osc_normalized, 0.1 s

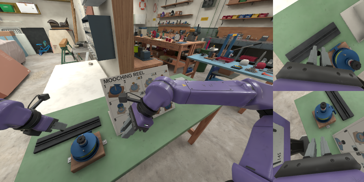R 333 -27 162, -1 58 -81, 100 1 0, 18. L 465 259 112, 37 -21 -91, -50 -87 0, 15. Base. Camera 135 -21 495, 79 -20 -58, -25 -97 0

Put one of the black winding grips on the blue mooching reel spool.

[0.000, 0.000, 0.000, 0.000, 0.000, 0.000, 0.61, -0.055, -0.101, 0.027, 0.006, 0.001, 0.212, 1.00, 0.000, 0.000, 0.000]
